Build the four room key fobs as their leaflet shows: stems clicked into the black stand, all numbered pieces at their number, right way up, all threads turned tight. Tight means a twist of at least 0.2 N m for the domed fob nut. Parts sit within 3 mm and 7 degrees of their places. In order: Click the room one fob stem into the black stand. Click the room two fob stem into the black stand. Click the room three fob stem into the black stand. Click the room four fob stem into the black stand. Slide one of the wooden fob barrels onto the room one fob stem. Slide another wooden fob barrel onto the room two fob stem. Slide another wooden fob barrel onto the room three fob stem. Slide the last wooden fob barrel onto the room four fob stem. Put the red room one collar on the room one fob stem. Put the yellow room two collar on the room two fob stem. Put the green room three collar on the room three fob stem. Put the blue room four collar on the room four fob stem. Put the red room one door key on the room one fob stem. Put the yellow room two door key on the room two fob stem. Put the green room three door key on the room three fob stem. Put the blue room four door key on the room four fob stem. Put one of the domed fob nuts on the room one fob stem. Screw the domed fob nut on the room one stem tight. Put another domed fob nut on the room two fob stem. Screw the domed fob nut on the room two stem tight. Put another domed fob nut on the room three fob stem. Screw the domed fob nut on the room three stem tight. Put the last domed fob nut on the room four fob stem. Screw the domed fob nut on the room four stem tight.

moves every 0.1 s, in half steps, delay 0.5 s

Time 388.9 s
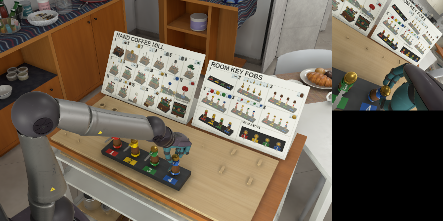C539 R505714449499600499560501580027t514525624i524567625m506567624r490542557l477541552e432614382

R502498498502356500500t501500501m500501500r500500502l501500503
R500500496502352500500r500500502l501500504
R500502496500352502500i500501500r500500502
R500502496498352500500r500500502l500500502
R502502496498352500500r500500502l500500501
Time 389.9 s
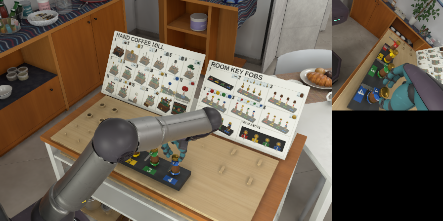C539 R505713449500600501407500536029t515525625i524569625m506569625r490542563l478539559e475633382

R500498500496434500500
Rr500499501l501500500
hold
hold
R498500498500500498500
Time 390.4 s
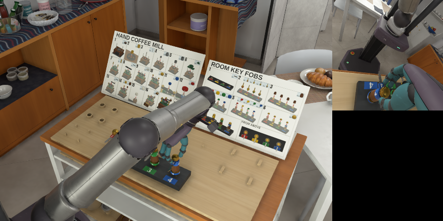C539 R505713449499600501422500438029t515525625i524569625m506569625r490541565l478539560e482641395

hold
hold
Rt500506499i500496500m500496500
R500498500500502500500
Rm500496500
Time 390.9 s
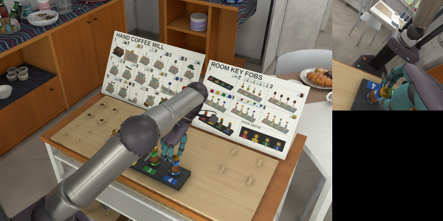C539 R505713449499600500430499429029t515525625i524569625m506569625r490540566l479539560e482641397

R498498498500504500500t500499500i500496500m500496500
R498498498500514500500t500504499i499500500m500499500
R498498498500532500500t501516495i499494498m500494497r500500498l500500498
R498500498500570500500t503529489i498489496m500489495r500500497
R498500496500604500500t504533486i498486495m499486493l501500497
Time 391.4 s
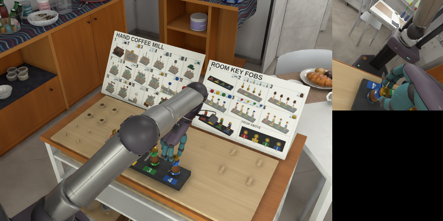C539 R505713449500600500429500429023t515528624i524565625m506565625r490540566l479539560e482641397

R498498496500628500500t504531487m499487494r500500497
R496498496500638500500r500500497l501501498
R496498498500642500500t505530488l500500498
R496498498500642500500m500487495r500500497l500500498
R496498500502642500500t506528489i499489496m500488495l500500498
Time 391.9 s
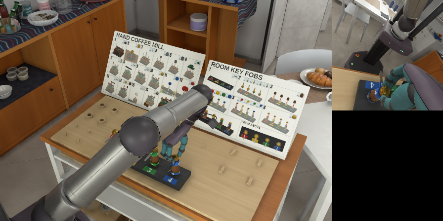C539 R506713449500600500409500458017t514530623i523562624m506562624r490540563l479539558e482640393

R496498500502642500500t506526490m500489496r500501497l500501498
R496498500502642500500t506525491i499490497m500490496l500501498
R496498498502642500500t505523492i498491497m500491496r500501498l500501498
R496498498500642500500i498492497r500501498l500501498
R496500498500640500500t505521493i498492498m500492497
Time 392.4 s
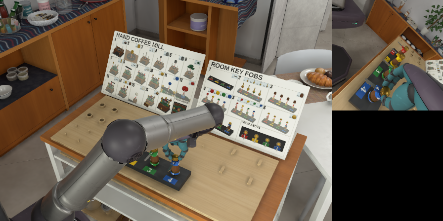C539 R505713449500600499417501556017t513530624i523562624m505562624r490540559l479540554e471630380

R498500498500620498500r500501499
R498498498502598498500r499502499
R496500498500584498500t504522493i499490497
R496500498500576498500
R496500500500568498500
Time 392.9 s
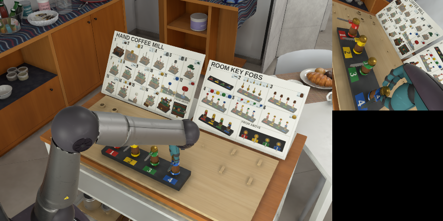C539 R505713449499600499508501600017t514530624i523563624m505562624r490542556l478541551e445617378

R498500500500562500500t503519493
R498500500500558500500e471496521
R498500500500558500500t504518494i498491497m501492497
R498500500498560498500
R498500500498566498500t504519494i498490497e485500529
